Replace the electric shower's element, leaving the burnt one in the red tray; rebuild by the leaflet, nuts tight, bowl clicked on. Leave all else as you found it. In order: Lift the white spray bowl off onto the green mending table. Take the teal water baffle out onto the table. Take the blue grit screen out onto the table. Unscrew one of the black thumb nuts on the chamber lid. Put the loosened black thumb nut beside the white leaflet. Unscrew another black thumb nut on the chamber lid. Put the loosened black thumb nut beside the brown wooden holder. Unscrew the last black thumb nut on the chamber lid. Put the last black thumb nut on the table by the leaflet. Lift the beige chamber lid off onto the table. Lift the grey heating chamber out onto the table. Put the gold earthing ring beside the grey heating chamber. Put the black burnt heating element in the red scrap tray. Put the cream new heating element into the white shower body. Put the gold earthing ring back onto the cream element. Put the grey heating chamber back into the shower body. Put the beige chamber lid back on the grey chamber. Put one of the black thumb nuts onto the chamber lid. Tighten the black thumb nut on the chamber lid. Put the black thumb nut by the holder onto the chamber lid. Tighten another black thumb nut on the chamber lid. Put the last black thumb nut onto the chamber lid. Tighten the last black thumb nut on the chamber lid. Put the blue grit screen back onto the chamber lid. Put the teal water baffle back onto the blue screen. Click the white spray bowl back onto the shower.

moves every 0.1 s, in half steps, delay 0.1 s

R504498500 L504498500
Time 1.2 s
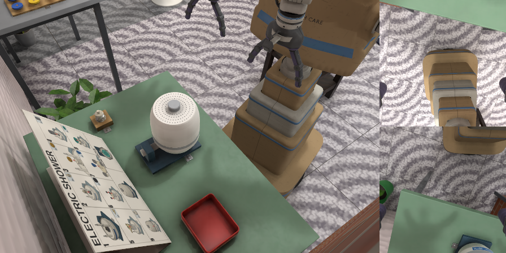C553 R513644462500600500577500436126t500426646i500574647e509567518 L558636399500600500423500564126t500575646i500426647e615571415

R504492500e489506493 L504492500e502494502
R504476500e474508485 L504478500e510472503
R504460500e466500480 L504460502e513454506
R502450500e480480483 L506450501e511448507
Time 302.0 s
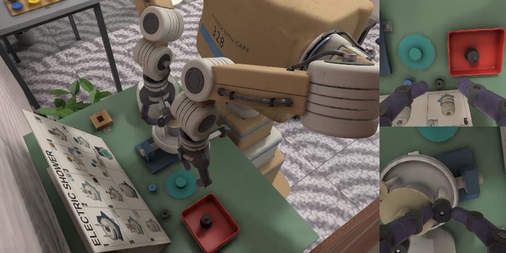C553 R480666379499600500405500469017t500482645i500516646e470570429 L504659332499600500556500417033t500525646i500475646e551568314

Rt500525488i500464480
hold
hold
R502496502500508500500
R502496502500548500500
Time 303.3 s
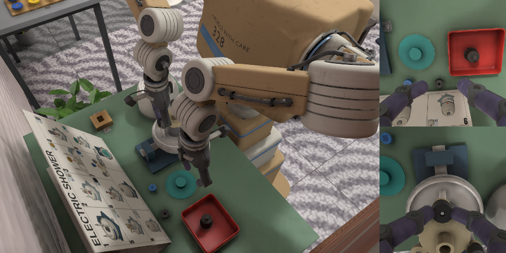C553 R481666379500600500474500597017t500483645i500516646e465579428 L504659332499600500556500417033t500525646i500475646e551568314

R500496504500616502500e500500500
R498496504500614500500e500498502
R498498504500614500500e500500500
R498498504500616502500e500500500
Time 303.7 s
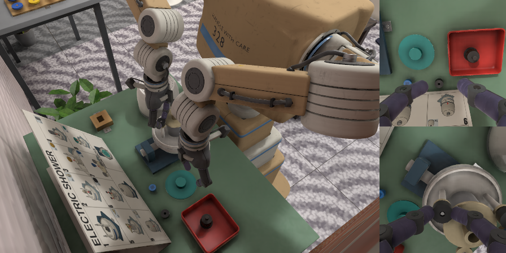C553 R481666379500600501547499588017t500483645i500516646e465579428 L504659332499600500556500417033t500525646i500475646e551568314

R498496504500616502500e502498500
R500498502498616502500
R500502502500618502500e500504498
R500498504500618502500e502498498
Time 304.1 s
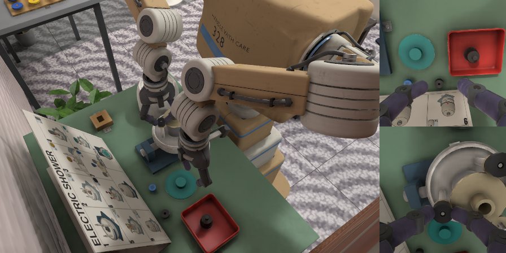C553 R481666379501600501599499511017t500483645i500517646e464579428 L504659332499600500556500417033t500525646i500475646e551568314

R500498504500614504500e502500498
R500498504500616502500e500500500
R500498504500614502500e500502500
R500498504500618502500e502498500
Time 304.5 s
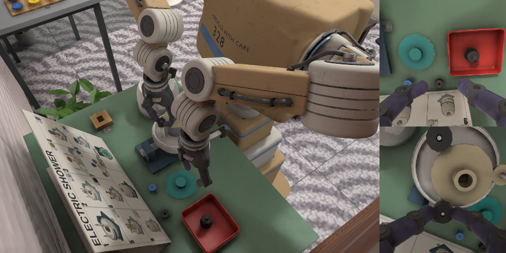C553 R481666379500600501580500440017t500483645i500517646e464579428 L504659332499600500556500417033t500525646i500475646e551568314

R500498504500614502500e502498500
R500498504500614500500e500500500
R500498504498606500500
R500498504500570500500
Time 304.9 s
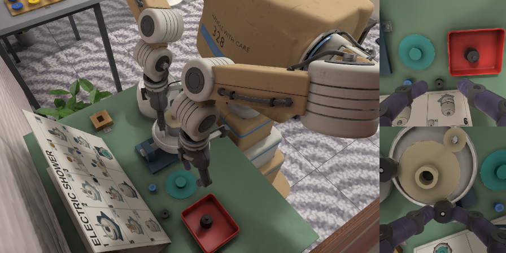C553 R481666379500600500500500400017t500483645i500517646e464579428 L504659332499600500556500417033t500525646i500475646e551568314

R500498504500528500500
hold
hold
Rt500519492i500471486
Rt500507498i500490497
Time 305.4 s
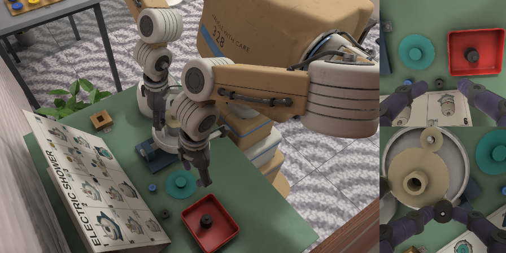C553 R481666379500600500488500401017t500483645i500517646e464580428 L504659332499600500556500417033t500525646i500475646e551568314

Rt500499500i500501500
Rt500497500i500503500
Rt500495500i500504500
hold
Rt500499500
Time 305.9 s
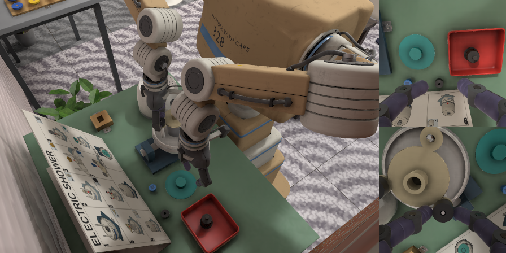C553 R480667379500600500488500401026t500478646i500521647e464580428 L504659332499600500556500417033t500525646i500475646e551568314

Rt500499500i500502500
hold
hold
Rt500499500
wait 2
R502482502e510480503 L486498496
R501464504e517462508 L469498490
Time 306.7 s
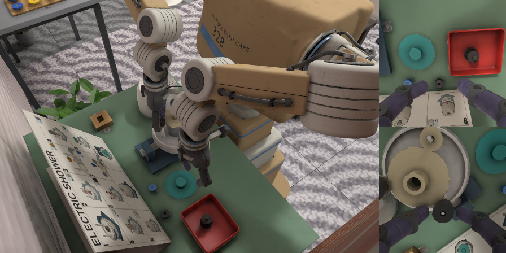C553 R480666379500600500488500401031t500476646i500523647e464578428 L503659332499600500556500417033t500525646i500475646e551568314

R500448504500498500500 L452504482
R497442510500494500500 L438516476
R476454529500482500500 L435542476
R455472553500472500500 L442566479
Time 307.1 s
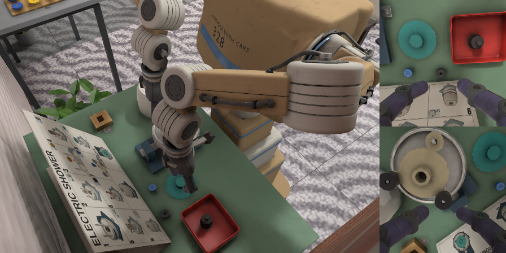C553 R480656380500600500491500400031t500476646i500523647e465570433 L492662327500600500556500417033t500525646i500475646e541573318

R441486571500468500500 L460584485
R436494577502464500500 L475590493
R433496580502462500500e457486573 L488590497500498502500
R433498580502462500500e462488576 L496582500
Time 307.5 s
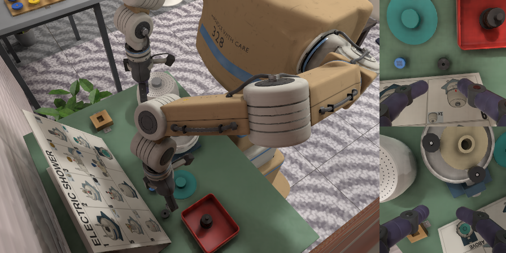C553 R468654392499600500513500401031t500476646i500523647e457568444 L484678324500600500556500417033t500525646i500475646e534583319

R433500580502464500500e464494574 L500562502e488558497
R434502578502464500500e471500573 L502542502e491550491
R438502573502466500500e476502565 L504520500e497530496
R450506560502470500500e481506552 L504506502
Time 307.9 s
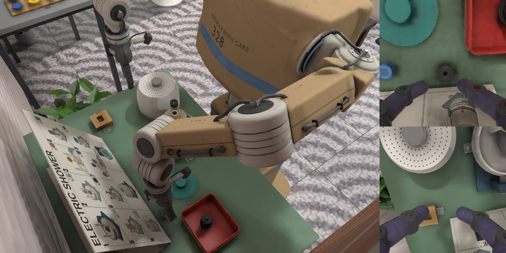C553 R453654409500600500540500408031t500476646i500523647e449566462 L483692324500600501557500418033t500525646i500475646e531595318

R471518537502478500500
R490526513502484500500
R500518502
hold
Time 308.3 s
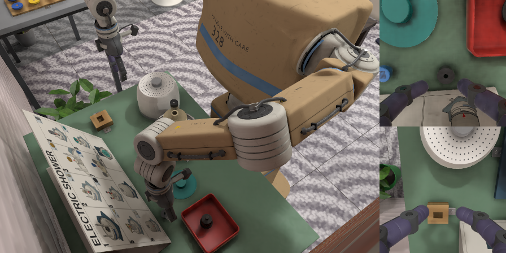C553 R446658418500600500555500417031t500476646i500523647e445568469 L483693324500600500557500418033t500525646i500475646e531596318

hold
hold
hold
hold
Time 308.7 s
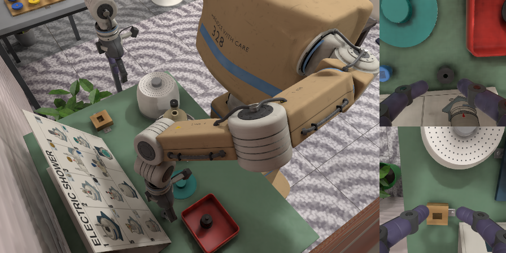C553 R446659418500600501556501417031t500476646i500523647e445569469 L483693324500600500557500418033t500525646i500475646e531596317

R504498499 L504498499
hold
hold
hold
R502498500498500500500t500494500i500506500 L502512500498500500500
